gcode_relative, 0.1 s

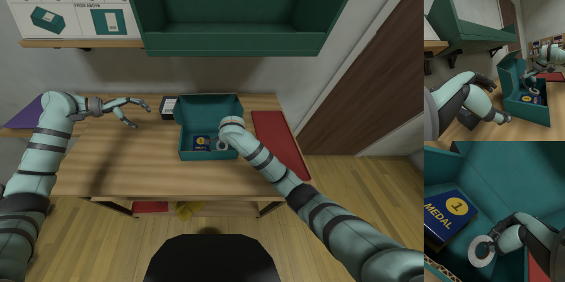R 544 -43 818, 0 0 -100, 100 4 0, 10, tips 13 27 105, 18 49 105, 3 50 105. L 538 255 959, -14 -66 -73, -74 57 -37, 59, tips 13 -4 105, 18 -75 105, 3 -75 105. Base. Head 0 43. Camera 167 1 1313, 60 0 -80, 0 -100 0

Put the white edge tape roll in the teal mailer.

T1 G91 G1 X-0.4 Y-0.4 Z13.6 A0.0 B0.0 C0.0 S27.0
T1 M100 (thumb) -0.1 -5.9 0.0
T1 M100 (index) 0.0 6.2 0.0
T1 M100 (middle) 0.0 5.9 0.0
